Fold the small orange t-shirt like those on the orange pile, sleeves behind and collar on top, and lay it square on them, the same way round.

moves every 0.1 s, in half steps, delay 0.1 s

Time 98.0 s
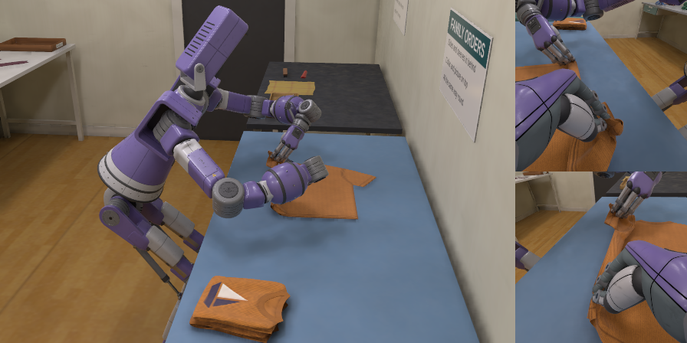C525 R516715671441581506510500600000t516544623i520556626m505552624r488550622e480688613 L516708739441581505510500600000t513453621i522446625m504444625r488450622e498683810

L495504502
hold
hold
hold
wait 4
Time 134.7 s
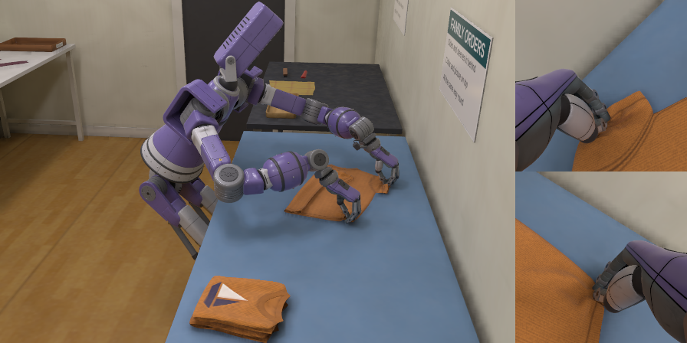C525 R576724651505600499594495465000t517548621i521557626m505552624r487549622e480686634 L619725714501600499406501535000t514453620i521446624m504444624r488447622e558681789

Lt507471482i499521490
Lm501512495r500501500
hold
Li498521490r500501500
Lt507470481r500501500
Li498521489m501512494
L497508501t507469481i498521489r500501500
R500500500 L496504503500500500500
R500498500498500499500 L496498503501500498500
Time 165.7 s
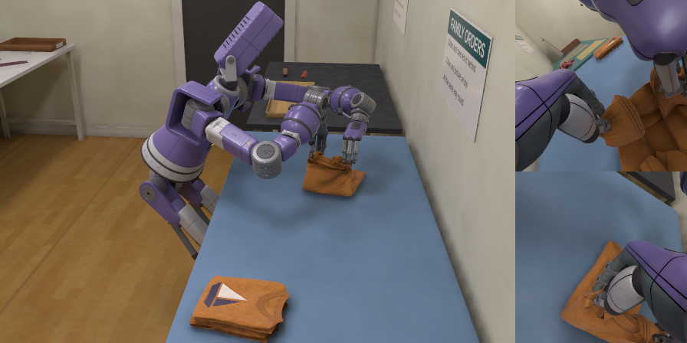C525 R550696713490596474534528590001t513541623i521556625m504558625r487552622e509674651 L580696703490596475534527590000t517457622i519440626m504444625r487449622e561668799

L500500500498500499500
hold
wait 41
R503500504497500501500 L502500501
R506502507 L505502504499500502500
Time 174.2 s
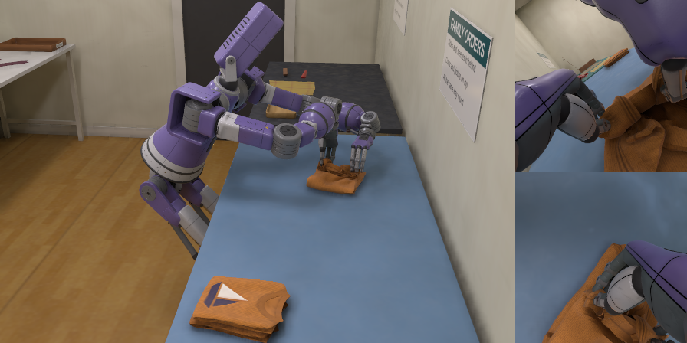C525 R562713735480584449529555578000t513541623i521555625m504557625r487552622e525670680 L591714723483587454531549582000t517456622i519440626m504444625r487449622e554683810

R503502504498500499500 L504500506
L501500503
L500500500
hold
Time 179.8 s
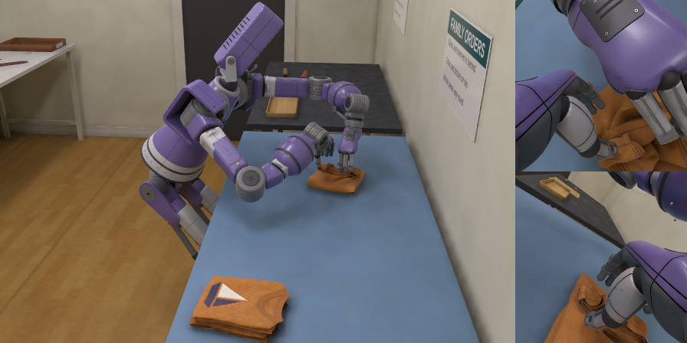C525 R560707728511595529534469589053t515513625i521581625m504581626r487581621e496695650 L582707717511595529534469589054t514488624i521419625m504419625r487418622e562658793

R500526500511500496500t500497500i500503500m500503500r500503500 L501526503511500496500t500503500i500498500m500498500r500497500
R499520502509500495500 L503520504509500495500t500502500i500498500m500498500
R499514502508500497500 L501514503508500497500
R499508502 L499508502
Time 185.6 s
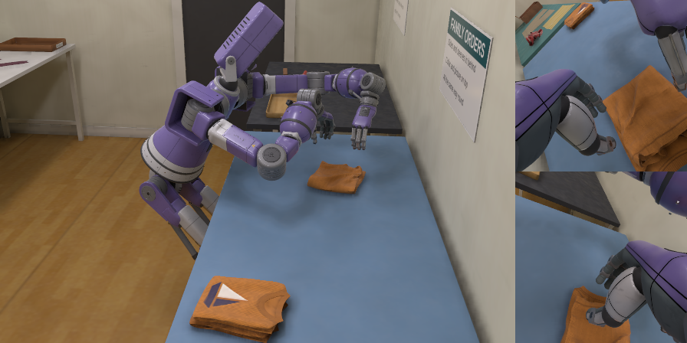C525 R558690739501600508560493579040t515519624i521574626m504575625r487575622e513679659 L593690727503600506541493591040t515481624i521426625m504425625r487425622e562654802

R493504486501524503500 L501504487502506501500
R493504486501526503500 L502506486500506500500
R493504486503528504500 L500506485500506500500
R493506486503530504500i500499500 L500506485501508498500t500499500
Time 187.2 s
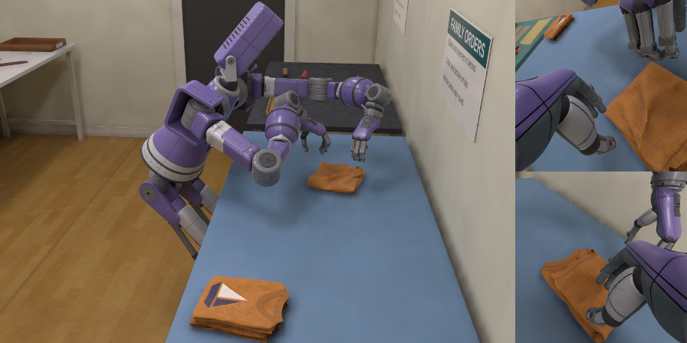C525 R553695727501599513600499502039t515520624i521573626m504574625r487574622e509683655 L593696715505600508559491580038t515480624i521427625m504426625r487426622e562656784

R499510484501536503500e509474495 L496512485503502499500
R498510486501536503500e510474498 L494514484503504499500
R498510486502536505500e510472498 L493512486502504501500
R498512486502536505500e511474501 L492512488
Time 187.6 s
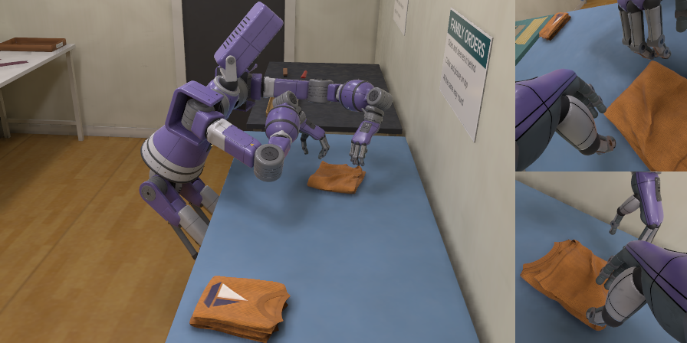C525 R552698723502599514596502472039t515520624i521573626m504574625r487574622e510678655 L592699711505599510561489579038t515480624i521427625m504426625r487426622e562656780

R500512485503536504500e510476502 L492514488502502501500
R500512487503534504500e509476504 L491514487502502501500
R500512487502534505500e511476505 L491514487504502502500
R500514487500534504500e511476505 L491514487504504500500
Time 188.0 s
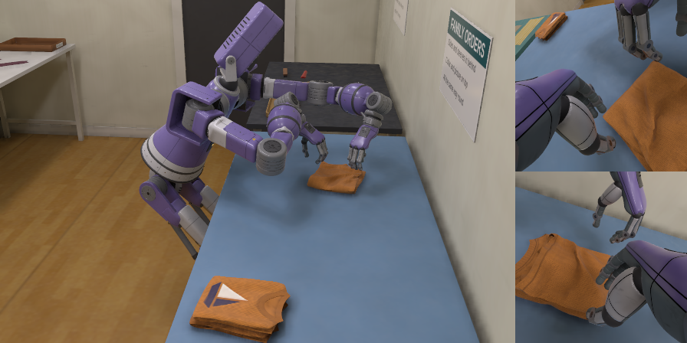C525 R552700720502599516585506448039t515520624i521573626m504574625r487574622e512673655 L590702708504599511562489578038t515480624i521427625m504426625r487426622e561658777

R501514487500534504500e511476505 L490514489
R501514487503534504500e508480506 L490512489
R501514487503532504500e506486505 L490514489502502501500
R501516487501532503500e508484506 L490514489502504501500
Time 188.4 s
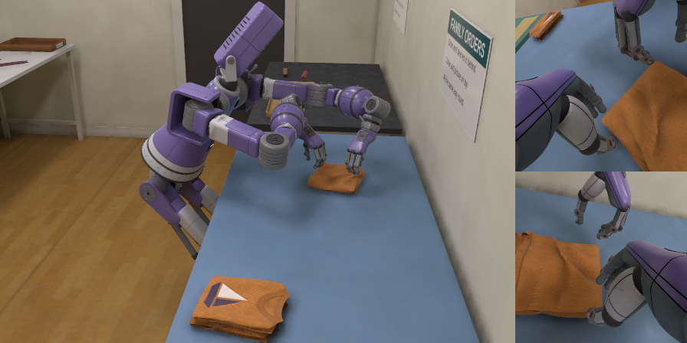C525 R552703718503599516572509431039t515520624i521573626m504574625r487574622e514668656 L589704706505599513563487576038t515480624i521427625m504426625r487426622e561659774

R502516490501530503500e509482509 L489514490
R502514492503530504500e507482508 L489514490502502501500
R502514490503528504500e506484507 L488512492502502501500
R502516490500528504500e507488508 L488514492502502501500
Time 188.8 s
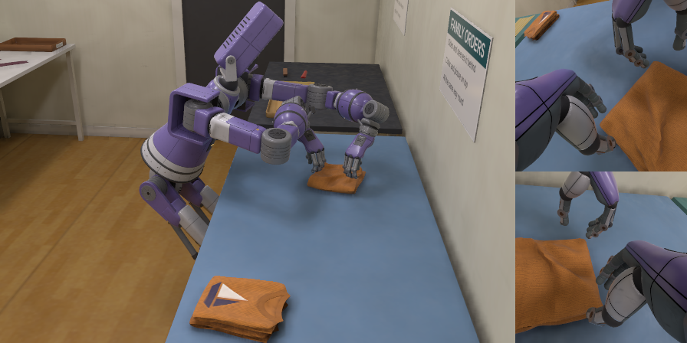C525 R553707715505598517552512415039t515520624i521573626m504574625r487574622e516665657 L586707704504599514565486575038t515480624i521427625m504426625r487426622e560660772

R504514491501526503500e507488508 L490514493502502501500
R503512493501524503500e505492504 L490512493502502501500
R502512492501522503500e505488504 L490510493503502499500
R502512492501522503500e505484504 L490510493
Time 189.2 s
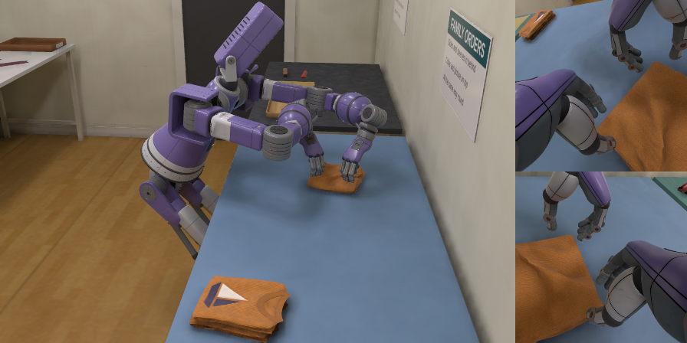C525 R553710713506598516534513407039t515520624i521573626m504574625r487574622e517663659 L584710703504599516566486573038t515480624i521427625m504426625r487426622e560661771

R503512495501520503500e505484504 L492512494502502501500
R503510495501518503500e504490506 L492510494
R503510495501516503500e503492504 L491508496
R503508495502516501500e503490504 L493508497
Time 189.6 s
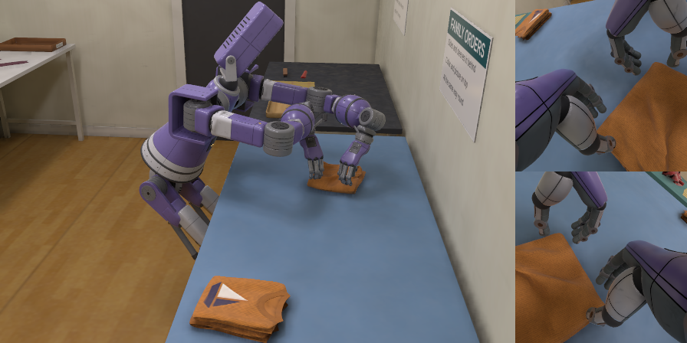C525 R554712712506598516522514403039t515520624i521573626m504574625r487574622e518660660 L582712701504599517567485573038t515480624i521427625m504426625r487426622e559662769

R502508496502514501500e503490504 L495508497500502500500
R502506496501512503500e503490504 L495506497
R502506496501508503500 L495506497
R504504497500506500500e503486504 L496504498502500501500
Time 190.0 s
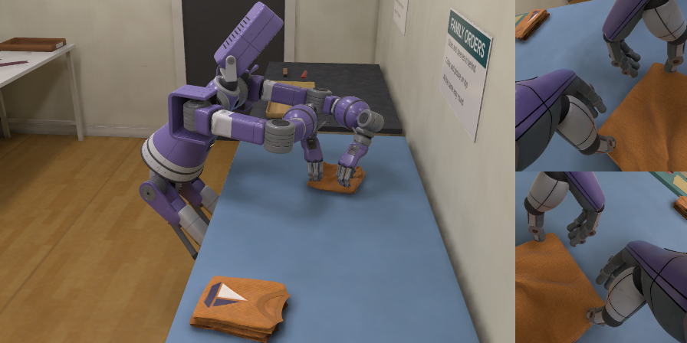C525 R554714711507598517511516402039t515520624i521573626m504574625r487574622e519658661 L581714701504599517568485572038t515480624i521427625m504426625r487426622e559663769

R501504498500506500500e503480504 L498502499
Re503482504
R500500500
L500500500
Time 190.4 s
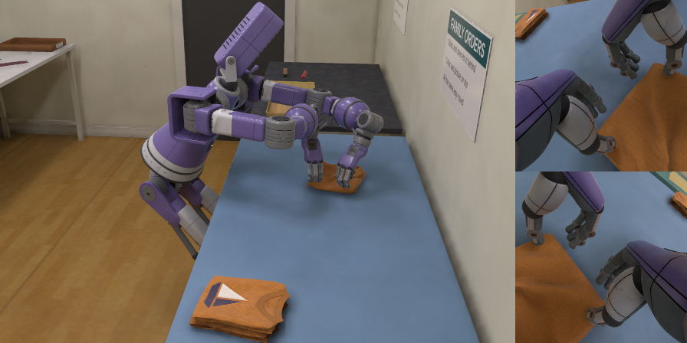C525 R555714711507598516507516402039t515520624i521573626m504574625r487574622e519655661 L580714701504598518568484572038t515480624i521427625m504426625r487426622e559664769

hold
hold
R501502498t500499500i500501500m500501500r500501500e501492503 L498502499t500501500i500498500m500499500r500499500
R501502494498500499500t500497500i500503500m500503500r500503500e498486499 L497504496t500503500i500497500m500497500r500497500
R502504490496500500500e501484503 L494506493497500501500t500504500i500496500m500496500r500496500
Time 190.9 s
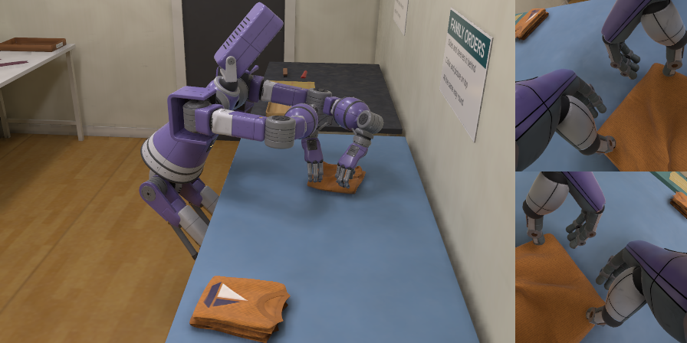C525 R555715710507598516507516402039t515520624i521574626m504574625r487574622e519654661 L580714700504598517568485572039t515480624i521426625m504426625r487426622e559664769

R501508489496500500500e501486503 L494510493496500503500t500503500i500498500m500498500
R502512492496502500500t500496500i500503500m500503500r500503500e501488503 L495514496496500505500t500504500i500497500m500497500r500497500
R501512494496502498500i500503500r500503500e502484505 L497512496
R500518496496500498500e505492509 L496518498497500501500
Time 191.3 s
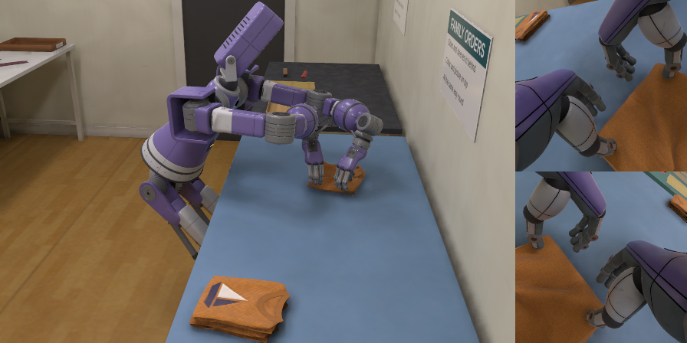C525 R555716708508599513507513401045t515517624i521577626m504577625r487577622e519651662 L579716699502599515568487572046t515484624i521423625m504423625r487422622e559665768

R501520498e505496509 L498520499
R500518500 L502518501
R500518500 L502518501
R500516500 L500516500
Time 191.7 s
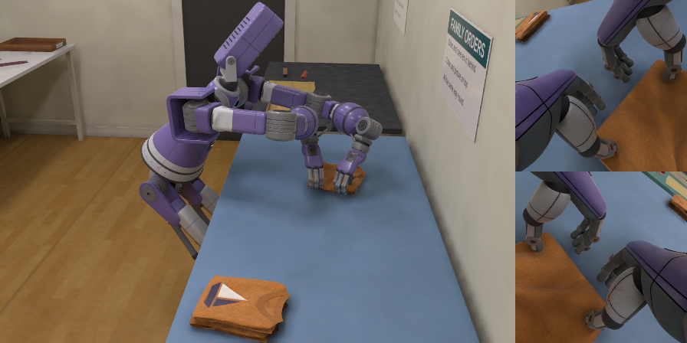C525 R555720708508599512507511401050t515514624i521579626m504579625r487580621e520650663 L579720699502599514568488572050t515486624i521421625m504421625r487421622e559667769

R500510500 L498510499
L500504500
R500502500
hold
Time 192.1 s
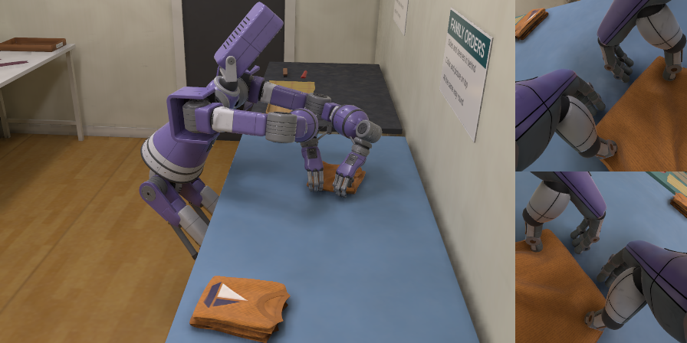C525 R555722708508599512507511401050t515514624i521579626m504579625r487580621e520651663 L579722699502599514568488572050t515486624i521421625m504421625r487421622e558669769

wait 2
R500502500 L500502500
R500506500 L499506502
R500506500 L499508502
R501506503 L500506500
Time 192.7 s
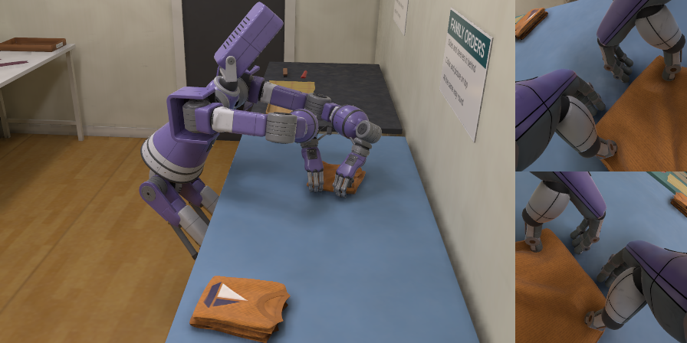C525 R555723708508599512507511401050t515514624i521579626m504579625r487580621e520651663 L579723699502599514568488572050t515486624i521421625m504421625r487421622e558669769

R501506503 L500506500
R500506500 L502508501t501500500
R500506500t500500501 L501506503
Rm500501500 Lt501499500m500499501
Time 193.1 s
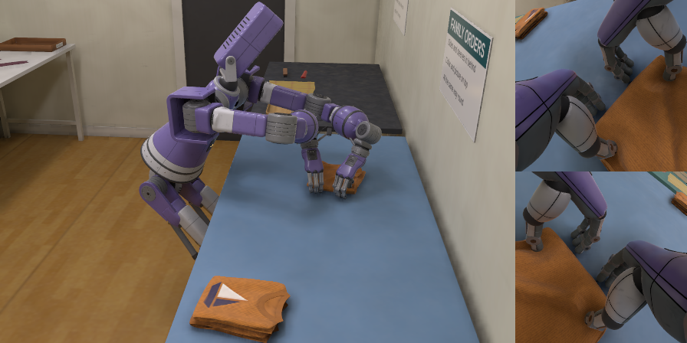C525 R555724708509599512507511401050t515514624i521579626m504579625r487580621e520652664 L579724699502599514568489572050t515486624i521421625m504421625r487421622e558669769

hold
L502508501
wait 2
Rt500500499m500502501
Rt500502499i500498500m500499501r500498500 Lt500497500i500502500m500501501r500501500
R501506503t500505499i500497499r500494500 L503506504t500494500i500503500r500506500
R500506504502500501500t501512499i500493499m500497500 Lt501486498i500507499m500503500
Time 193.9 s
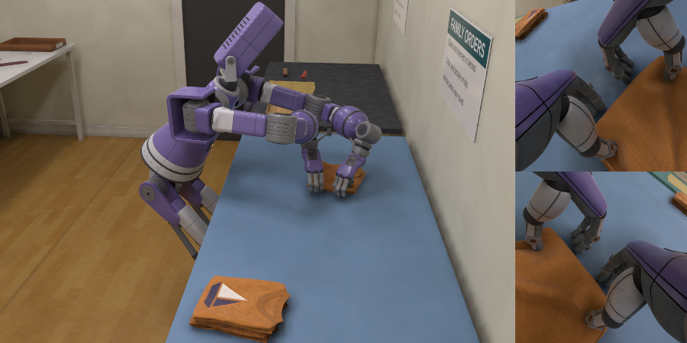C525 R555724708509599512507511401049t515515624i521579626m504579625r487579622e520652664 L579724699502599513568489572049t515486624i521421625m504421625r487421622e558669769

Rt501522496i500488498m500494499r500496500 L504508506t502476495i500513498m500507499
R500504504t502523495i500487498m500492499r500497500 L504506506503500499500t502475494i500514498m500509499r500504500
R500504504502500501500t502526492i499485497m500490499r500495500 L505506504t501483496m500507499r500505500
R500504504t501514496i500491498r500494500 L503504504503500499500t500497500i500503500m500505500r500507500
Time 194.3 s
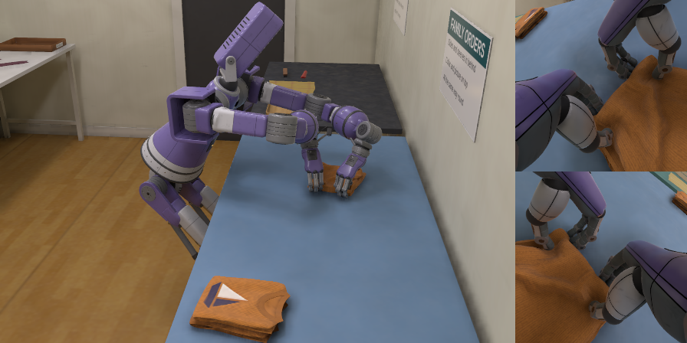C525 R555724709508599512507512401022t516533622i521567624m504573624r487573622e521653664 L579724700502599514568488572020t517466621i521434624m504428624r487427622e558669769

R500504504504500500500t500503500i500496500m500495500r500493500 L503504504503500499500t499504502r500506500
Rt499498501i500497500r500495500 L505506504504500497500t499506503i500500501r500505500
R498504504t499494503i500499501m500500501r500498500 L505506504t499507503i500499501m500500501r500501500
R499504506502500501500t498489504i500502501m500501501r500501500 L504506506503500499500t498511503i500497501r500497499
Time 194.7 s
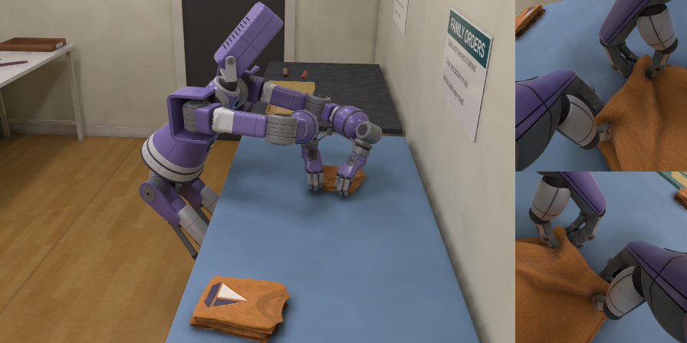C525 R555724710508599514507514401009t517541620i521563624m504566624r487566622e520653664 L580724700503599516568486572014t517463621i521435624m504433624r487435622e558669769

R499504506504500502500t498487504i500504501m500502501r500503500 L506506507504500497500t498512503i500497501m500499501
R500506504i500502501m500500501r500501500 L506508507t498508502i500500501m500501501r500499500
R500506504504498500500t499491502 L506508505504500497500t500499501i500502500m500500501r500505500
R499506506504498500500t499497501i500498500m500499501r500497500 L506508507t501489497i500506498m500502499
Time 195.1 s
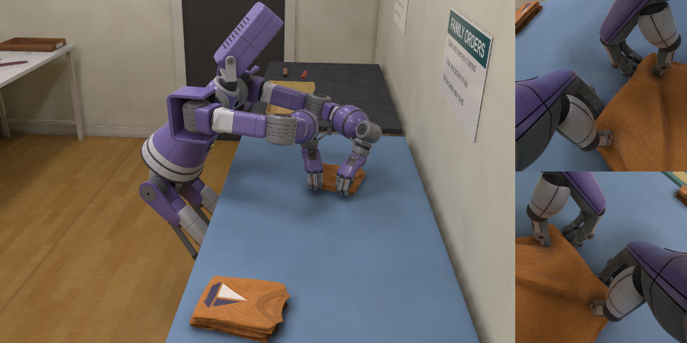C525 R555724711508598516507515401019t516532623i521566625m504567624r487567622e520653664 L580724701505598517568484571024t515471624i521432625m504433625r487432621e558669769

R499506506504500502500t500503499i500497499r500495500 L506506507505500498500t502479493i500512496m500505498r500505500
R499506506504500502500t501515496i500491498m500497499r500495500 Lt503471488i499516494m500508497
R499504506504498500500t502527490i499485495m500494498 L503506504504500497500t504469484i499518493m500509497
R500504504504498500500t504535483i499480492m500491496 Lt503473485i499517493m500508497
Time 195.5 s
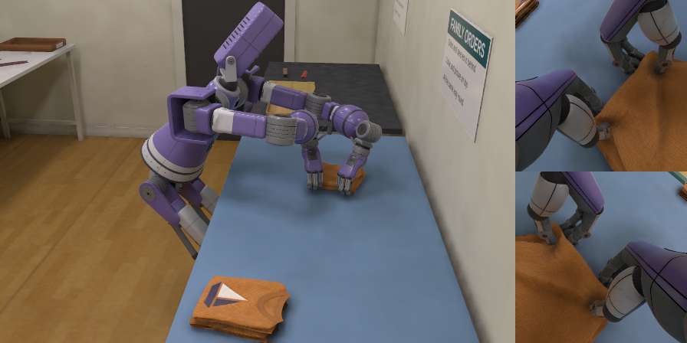C525 R555724712508598519507518402016t516533623i521563625m504564624r487562622e520654663 L581724702507598519568481571005t517459621i521440623m504437623r487438622e558668769

R500504504504500500500t504531484i499481492m501491497r500498500 L505504504504500497500t503473485i499519493m500508498r500501500
R500506504504500502500t504530484i499480492m501492497r500498500 L505506504504500497500t503472485r500502500
R498504504504500502500t504530483m501492497r500497500 L505506504504500497500t504472484i500521492m501509497r500503500
Rt504530483i500477491m500490497r500497500 Lt504471483i501522491m501510496r500503500
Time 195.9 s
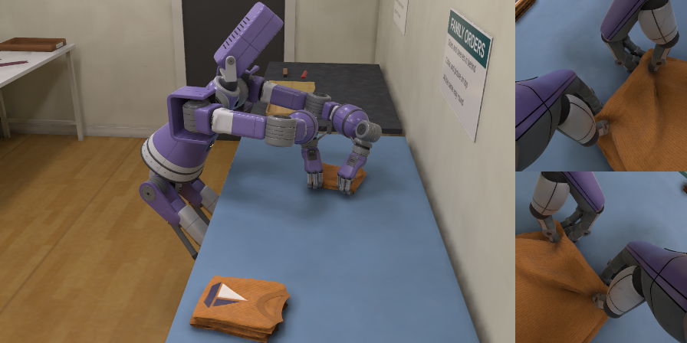C525 R555724713508597522508521403004t516542621i520561624m504560623r487560622e520654662 L581724702509597521568479571002t516456620i519439624m504439623r487439622e558668768

R499506502t505530482 Lr500503500
Rt505531482i502476490r500498500 Li497522491
R499506502m501490496r500498500 Lt502470483m500511496
Rt505532482i502476490r500498500 L501508503
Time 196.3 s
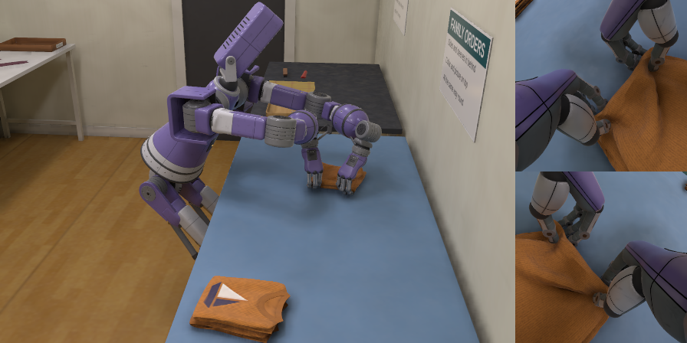C525 R555724713508597523508522403003t516542621i518561625m504559624r487558622e519654662 L582724703509597522567478571001t519456621i528441624m504439624r487442622e558668768

Rt504532481i500475489r500498500 Lm500512495r500502500
Rm500489495 Lt502469482i489518492m501512495
Rt504533481
L502506501i492521490
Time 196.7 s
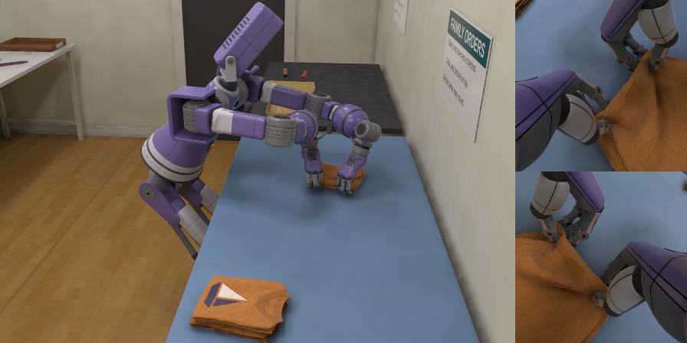C525 R555724713508597523508522403003t516542622i519561625m505559624r487556622e519654662 L582724703509597522567478571001t517456621i527441625m504439624r487444622e558668768

Rr501498499 Li500524489
Lm500512495
Ri501474489 Lt503469482i494523490r501501500
Li501525489
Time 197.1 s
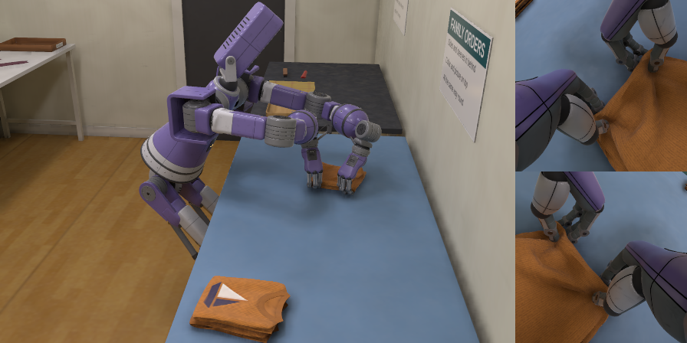C525 R555724713508597523508522403003t516543622i519561625m504559624r488556622e519654662 L582724703509597522567478570001t515455621i519439625m504440624r487444622e558668768

hold
R499508502m500488495 Lm501513495r500502499
hold
hold
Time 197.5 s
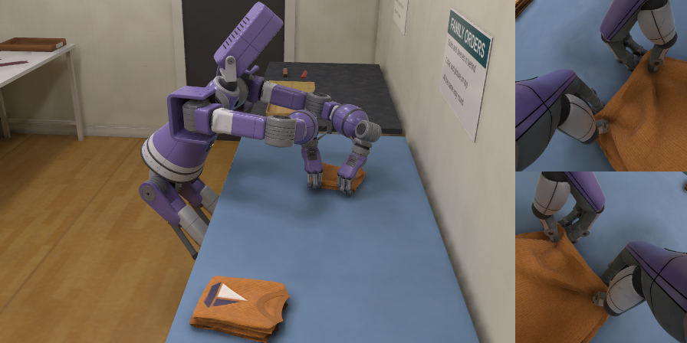C525 R555724713508597522508522403002t516543622i518561625m504559624r488555622e519654662 L582724703509597522567478570000t516455621i521439625m503440625r488445622e558668768

R499506502 L504506502t505469481
R499504502501498503500t505534480 L504504502
R499502502 L502502501
R500498500502500501500 L501498503503500499500
R502494501i502473488r500498500 L501494503
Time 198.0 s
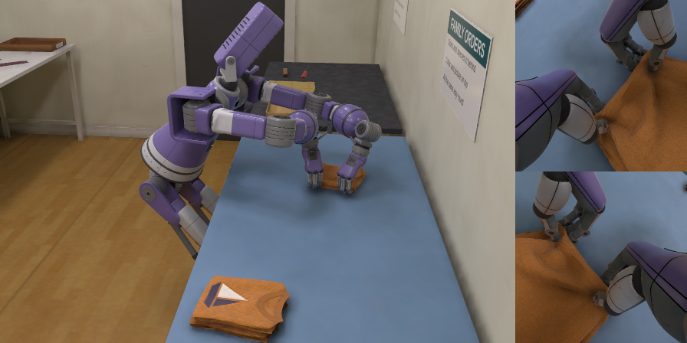C525 R555724713507597523508522403002t516543622i518561626m503559624r488555622e519654662 L582724703509597522567478570000t516455621i521439625m503440625r487445622e558667768

R501490503502500501500 L501490503i498526488
R501486503502500501500 L499486502501500498500
R502484501502500501500 L499484502e503480508
R502482501502500501500 L499480502t504468481i496525489r500501500e503478508
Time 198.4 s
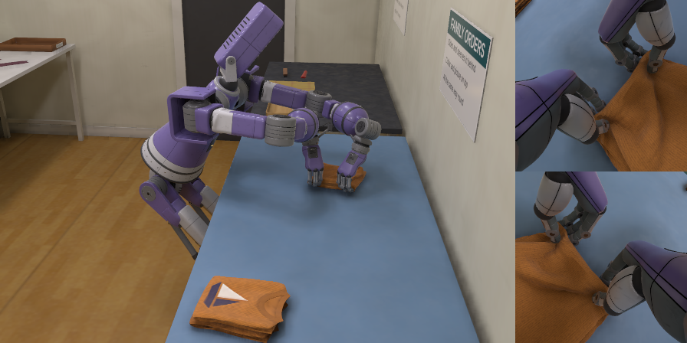C525 R556721713507597524508524403002t516543622i518561626m503558624r488554622e519653662 L582721703510597524567476570000t517456621i524440625m503441625r488445622e559666769

R501478503 L500478504e504486506
R501476503 L500478504
R500474504 L500476504i496526488m502513494r500501500
R500474504 L502472505
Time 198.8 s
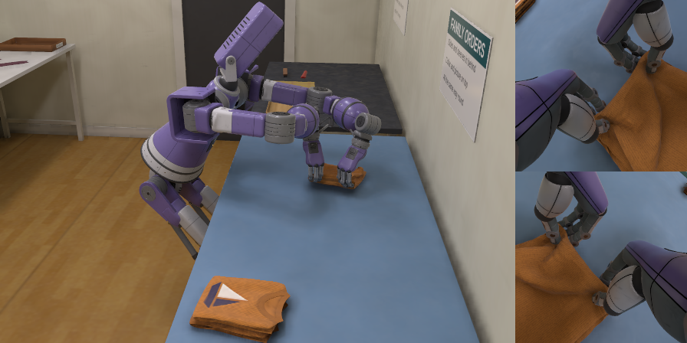C525 R556717714507597525508524403002t516542622i518561626m503558624r488554622e519651661 L582717704510597524567476570000t517455622i523440626m503441625r487446622e560663770

R502472505 L502470505e503474508
R504468506 L504468506t504467480
R503468508 L503468508500498500500
R503466508 L503466508e503476508
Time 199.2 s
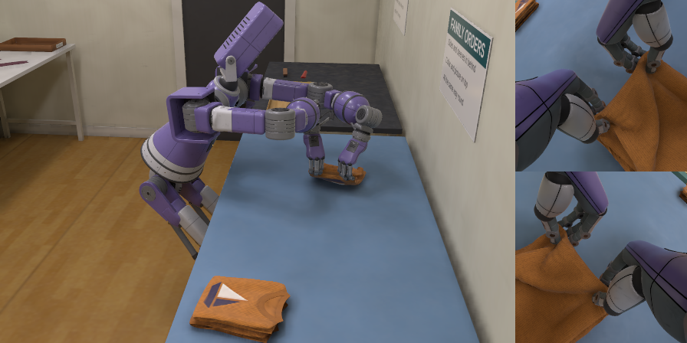C525 R556710715507597525508524403002t516542622i518561626m503558624r488554622e519648662 L582710706510597524567476570000t517456622i523440626m504441625r487446622e560659772

R503464508500498500500 L505466509e503470508
R503464508e499472506 L505464509e502470505
R503464508e498462508 L505464509500498500500r500501500e502472505
R504462506500498500500e494452508 L505460509e501462503
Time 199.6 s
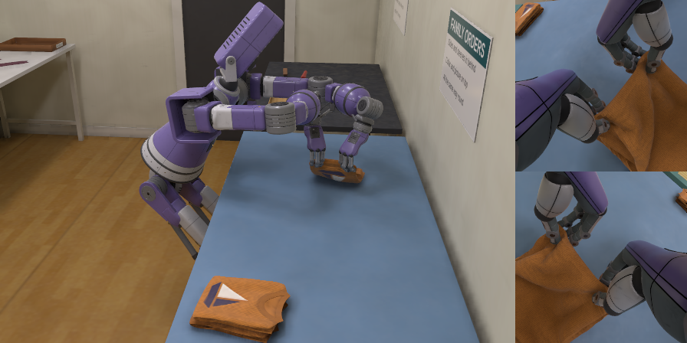C525 R557703717507597525509524403002t516542622i518561626m503558624r488554622e519643663 L583703707510597523567476571000t517455622i523440626m504441625r487446622e561653774

R504462506e496462509 L503462508500498500500e499464506
R504458506500498500500e497468507 L504460506500498500500e499470506
R502460505498498499500e495464511 L504460506499496502500
R502460505497496501500e491452514 L506460507498496504500
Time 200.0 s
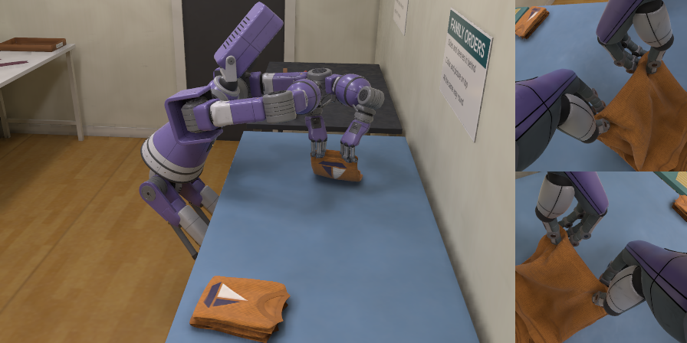C525 R558694718506597525511524403002t516542622i518561626m503558624r488554622e518635665 L584695709510597524565476572000t517455622i523440626m504441625r487447622e561646775

R502458505496496500500 L505458509496496503500
R502458505496496500500 L505458509496494503500
R501462503496496500500 L505460509496494503500
R502462501496494500500 L504462506496494503500i497527488
